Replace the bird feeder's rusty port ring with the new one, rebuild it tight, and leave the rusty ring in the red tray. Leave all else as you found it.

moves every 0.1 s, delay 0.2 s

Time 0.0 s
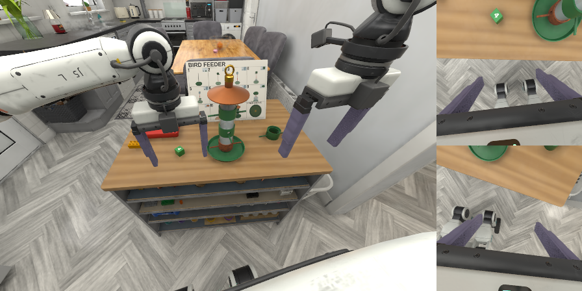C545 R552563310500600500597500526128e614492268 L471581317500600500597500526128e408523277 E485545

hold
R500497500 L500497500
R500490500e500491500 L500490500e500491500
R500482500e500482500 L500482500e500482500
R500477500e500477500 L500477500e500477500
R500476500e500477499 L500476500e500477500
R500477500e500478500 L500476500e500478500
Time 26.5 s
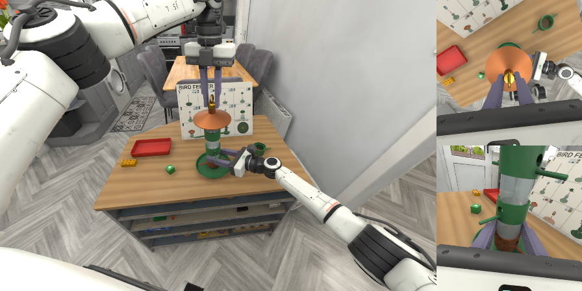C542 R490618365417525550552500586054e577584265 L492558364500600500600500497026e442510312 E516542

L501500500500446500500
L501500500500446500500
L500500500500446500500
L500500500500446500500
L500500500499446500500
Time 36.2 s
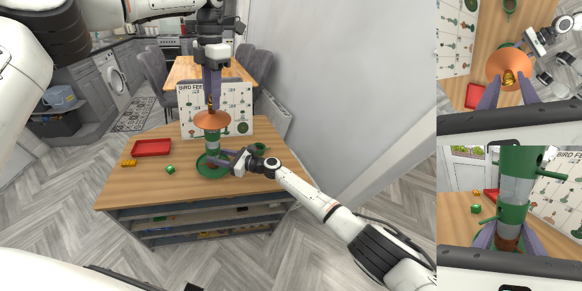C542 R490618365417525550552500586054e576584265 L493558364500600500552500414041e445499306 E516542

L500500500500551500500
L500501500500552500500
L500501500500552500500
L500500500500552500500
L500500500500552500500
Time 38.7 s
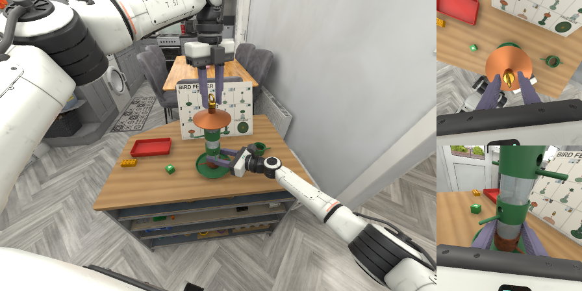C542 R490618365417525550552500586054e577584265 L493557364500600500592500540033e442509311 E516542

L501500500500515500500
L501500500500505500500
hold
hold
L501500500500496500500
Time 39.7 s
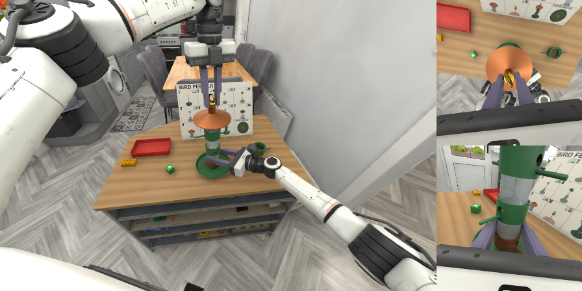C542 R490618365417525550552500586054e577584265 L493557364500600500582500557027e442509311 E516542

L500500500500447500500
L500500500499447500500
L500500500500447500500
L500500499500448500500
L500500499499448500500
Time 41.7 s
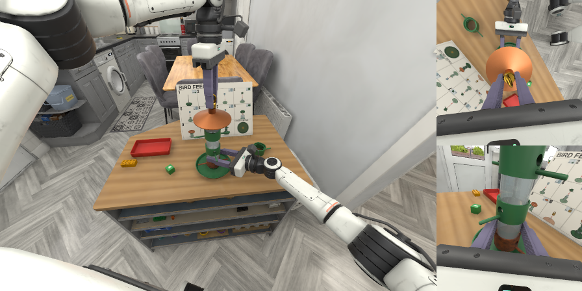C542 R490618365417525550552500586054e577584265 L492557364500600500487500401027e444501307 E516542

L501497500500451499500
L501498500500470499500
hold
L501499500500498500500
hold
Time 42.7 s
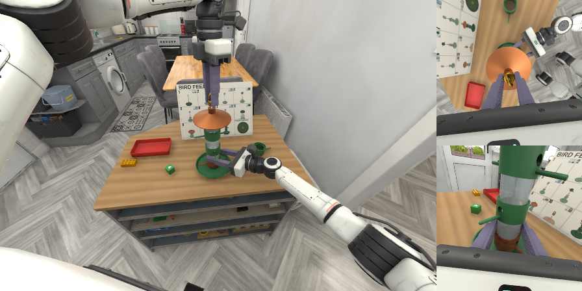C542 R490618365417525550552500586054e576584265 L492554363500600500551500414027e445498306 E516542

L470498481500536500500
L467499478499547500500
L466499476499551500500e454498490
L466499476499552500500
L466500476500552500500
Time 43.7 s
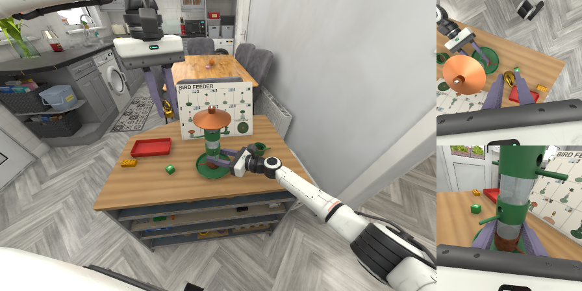C542 R490616365417526550552500585054e579582266 L458554339500600500408500461027e399501295 E516542

R500464500 L477527484499552500500e474522490
R500460500 L484534489499552501500e481520493
R500455500 L492538494500552500500e488520498
R500451500 L497540497500552500500e491521501
R500449500 L499540498500552500500e494518502
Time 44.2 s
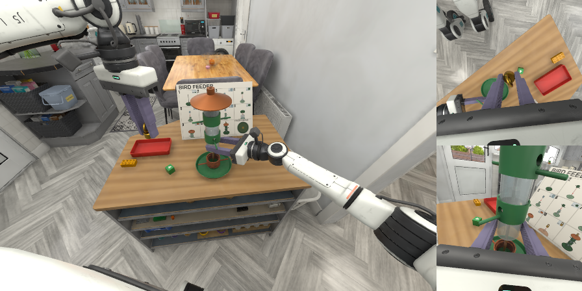C542 R490596365417526550552501586054e587570270 L448569332500600500416500555027e386513290 E516542

R500448499 L500540499500552500500e496516502
R500448499 L500540500500552499500e497515502
R500449500 L500541500500552499500
R501449501501500501500 L500541500500552500500
R501449499e504466502 L500540500501552500500
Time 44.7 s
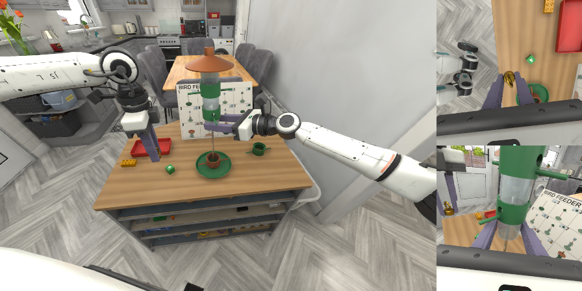C542 R490569365417526549551501586054e593550273 L447592332500600499500501600027e384522292 E516542

R505453493 L500540500501552499500
R510461486 L500540499500552500500e503511505
R517477477 L500540499500552500500e503509505
R522491471 L500539500500551500500e503511505
R524498468 L500538500500542500500e506512507
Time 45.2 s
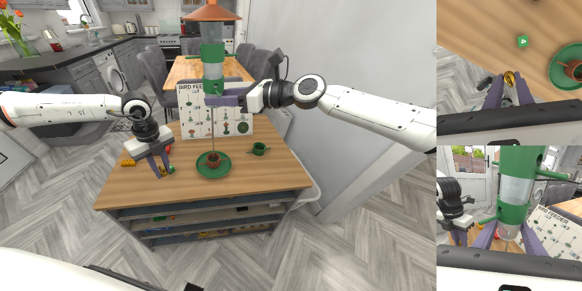C542 R494548360417526550552500586054e600534270 L447614332500600500583500555027e385529294 E516542

R524499467 L500535500501530500500e504511505
R524499467 L500529500501516500500e503509504
R524499466 L500522500e504507504
R524499467 L500515500
R525500467 L500510500500500500523
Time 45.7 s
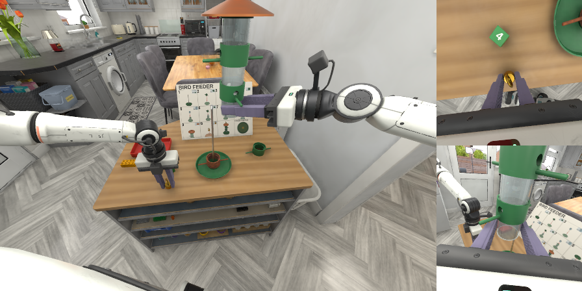C542 R507548342417525550552500586054e616532254 L447632332500600500599500511027e388535297 E516542

R524499467 L500504500
R524499467 L500501499
R524499467
R524500467e515505460
R524500468
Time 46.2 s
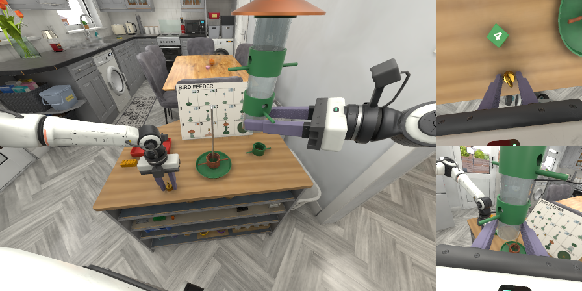C542 R521547324417525550552500586054e627535234 L447635332500600500599500511050e388536298 E516542

R522499471 L500498500
R517500477 L500491500
R512500483 L501481501501500500507
R507500491 L506471504503500500500
L513466508506499501513
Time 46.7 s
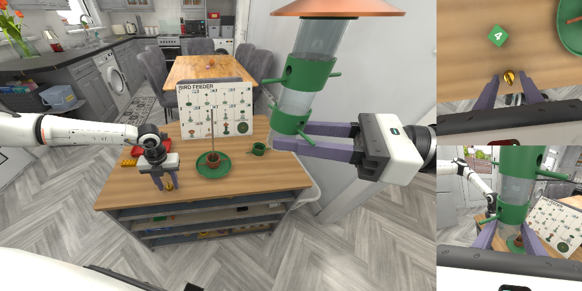C542 R531548310417525550552500586054e632537216 L447631332500600500599500511050e387535297 E516542

L524475514512499502500
L532488519516500502506
L536495521517501502500
L537497521518500502506e532494521
L537496521518500501500
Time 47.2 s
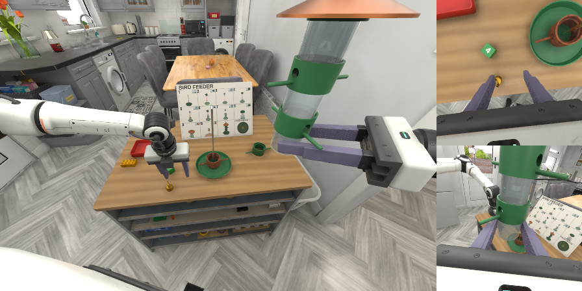C542 R532548309417526550551500586054e632537215 L461620340497597523599501511069e395531303 E516542

L537495521518500501505
L536495521518500502500
L536495521518500502506
L535495520518500502500
L533495518517501502500
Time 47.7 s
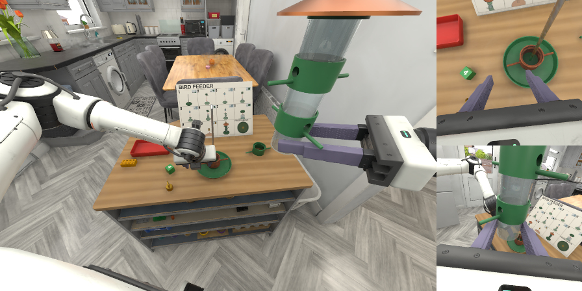C542 R532548309417526550551500586054e632537215 L481617352493584554599500512086e417530313 E516542

L526495513513501501500
L518496509509500500500
L509498505
L502499501501501500503
hold
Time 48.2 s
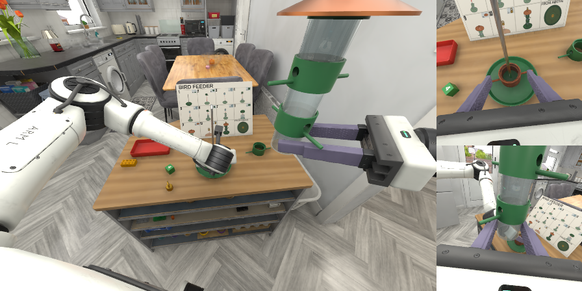C542 R532548309417526550551500586054e632537215 L493615358492571570599500512086e432533316 E516542

L499500500
hold
hold
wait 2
L499506504500500500496
L498512509500500500490
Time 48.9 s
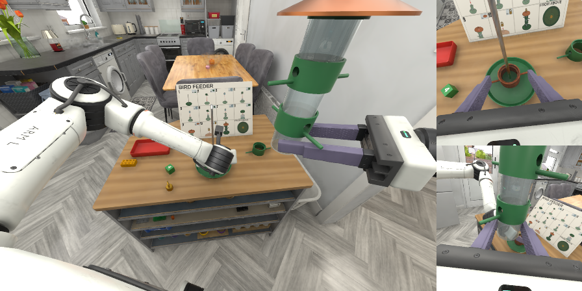C542 R532548309417526550551500586054e632537215 L493615358492571570599500511089e432533316 E516542

L498516512
L498517513501500500487
L498516512
L499513510500500500500
L499507506
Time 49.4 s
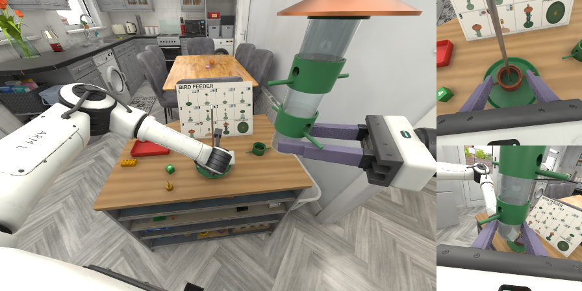C542 R532548309417526550551500586054e632537215 L492623364492571570599500511076e432538316 E516542

hold
hold
L500500500500500500477
hold
hold
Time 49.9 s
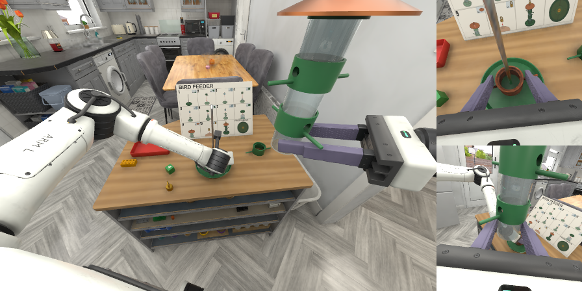C542 R532548309417526550551500586054e632537215 L492625366492571570599500512076e433539316 E516542

hold
hold
hold
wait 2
L500491499
L500481499
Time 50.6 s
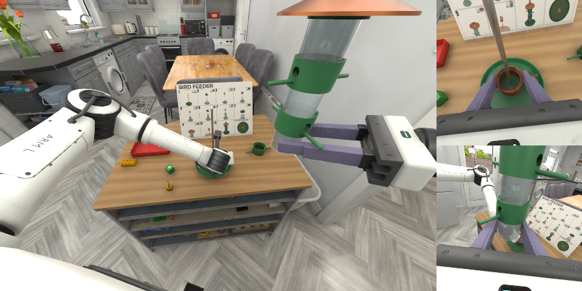C542 R532548309417526550551500586054e632537215 L492625366492571570599500512064e433539316 E516542

L500467500
L500457500
L500449500
L500447500
L500446500
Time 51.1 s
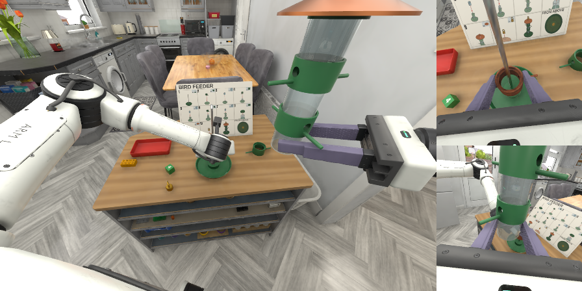C542 R532548309417526549551500586054e632537215 L492607366492571570599500511064e428528315 E516542

L500445500
L500445500e495471492
L500446500e495471491
L500446500
L500446500
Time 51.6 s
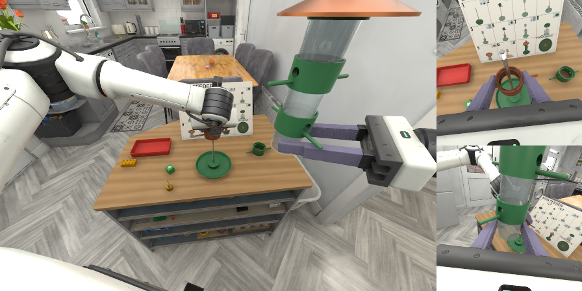C542 R532548309417526549551500586054e632538215 L492577366492571570599500511064e424513311 E516542

L500445501
L497447502
L483457506501501500500
L467471511
L456488515500502499500
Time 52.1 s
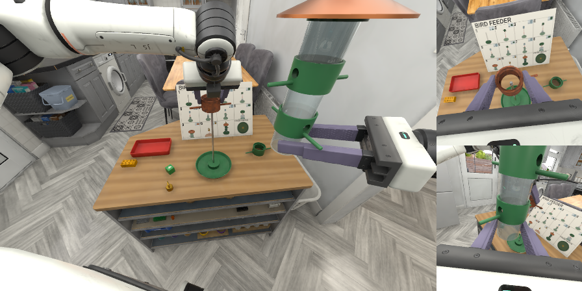C542 R532548309417526550551500586054e632538215 L489550367492571570599500511064e420503306 E516542

L452501517500502500500
L452513517500502500500
L455523515500502500500
L459531514500502501500e466520486
L463536513500503501500
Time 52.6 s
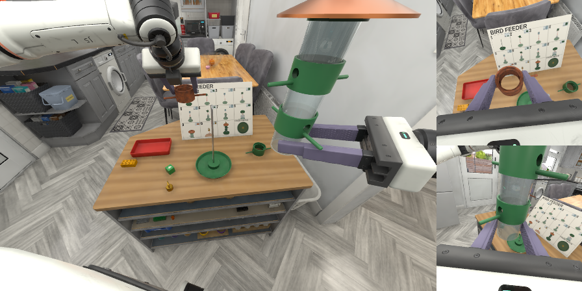C542 R532548309417526550551500586054e632538215 L464552376496571570600499507064e398511299 E516542

L466537512501503500500
L465538511501503500500
L465539511500503500500
L465539512500503500500
L465538512500503500500
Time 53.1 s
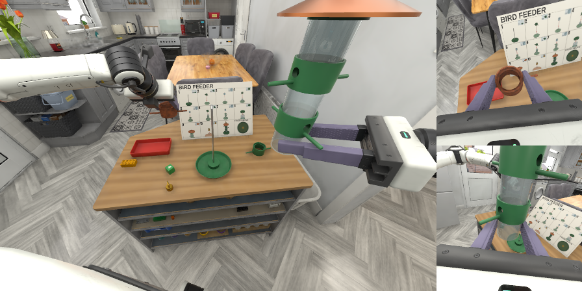C542 R532548309417526550551500586054e632537215 L445573383499571571600500501064e383523292 E516542

L465538511500503500500
L465538511500503500500
L465538512500503500500
L465538512500503500500
L466538511e497507496
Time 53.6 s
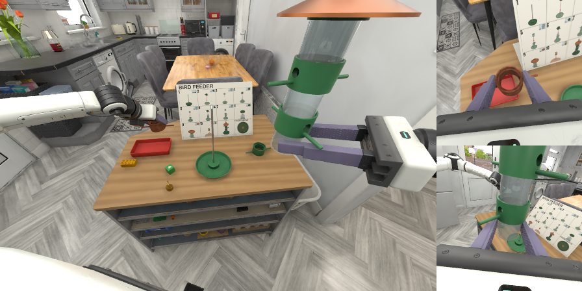C542 R532548309417526550551500586054e632537215 L425594389504571570600500495064e376533285 E516542

L470540509501502500500e500507501
L477539508501502500500
L486533504500501500500
L495524502
L499512500
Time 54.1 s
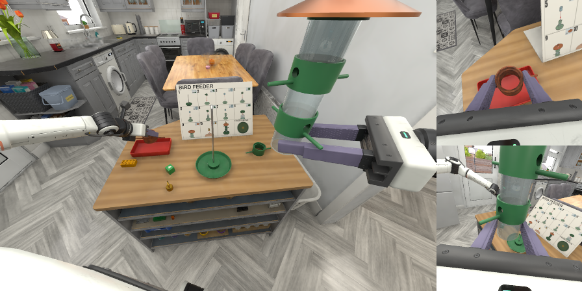C542 R532548309417526550551500586054e632537215 L411615394507570571600500491064e376537285 E516542

hold
hold
hold
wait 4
L499505500
L498511500
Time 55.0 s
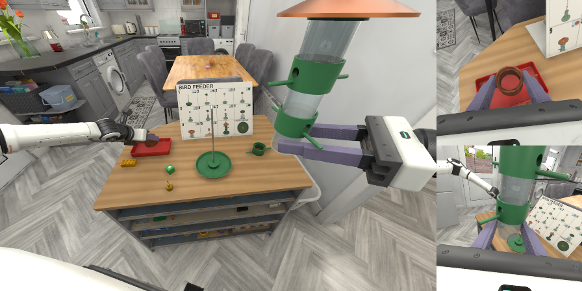C542 R532548309417526550551500586054e632537215 L411618394506571570600500491064e377538286 E516542

L498515499
L498516499
L498515499
L499513500500501500512
L500507500
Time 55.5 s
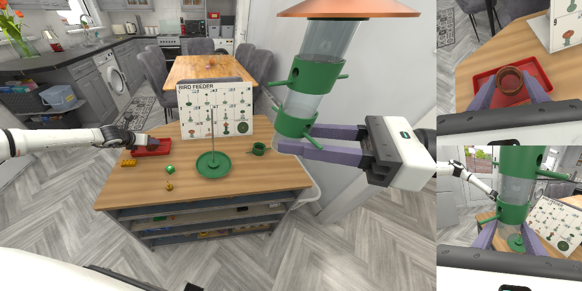C542 R532548309417526550551500586054e632537215 L410626394506571570600500491064e378541287 E516542

hold
hold
hold
hold
hold
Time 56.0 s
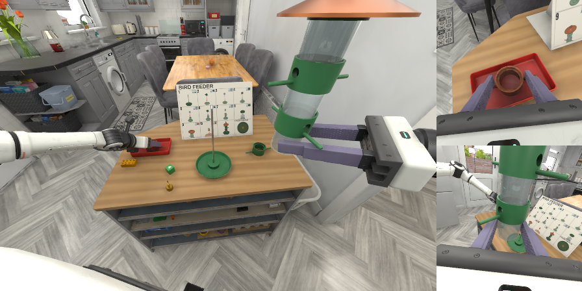C542 R532548309417526550551500586054e632537215 L410628394507571570600500490076e378541288 E516542

hold
L500491500
L500479500
L499466500
L500456500
L500449500
L500447500
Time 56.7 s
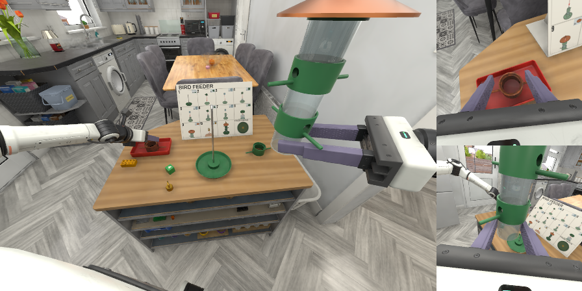C542 R532548309417526550551500586054e632537215 L410614394507571571600500490076e375537284 E516542

L500447500e495489491
L501446500e496488492
L500446500e498489495
L500447500
L502447500
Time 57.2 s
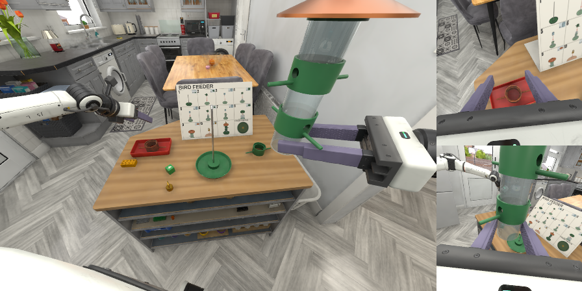C542 R532548309417526550551500586054e632538215 L410585394507571571599500490076e372531279 E516542

L505447500
L513449500500501500500
L523453499500503500500
L535462499500504500500
L545473498500505500500e515481515
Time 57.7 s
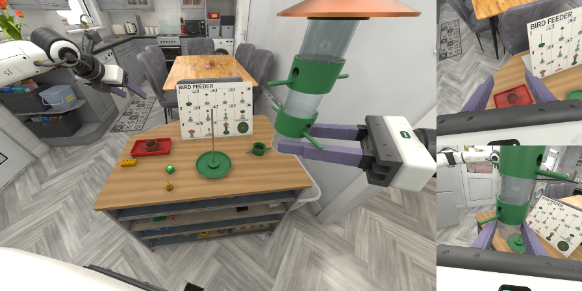C542 R532548309417526550551500586054e632537215 L415557394509571570599500488076e375525281 E516542

L551485498500506500500e516483515
L554493497500506500500e518485516
L555498497500507500500
R500498500 L555499497500507500500
L555500497500507500500
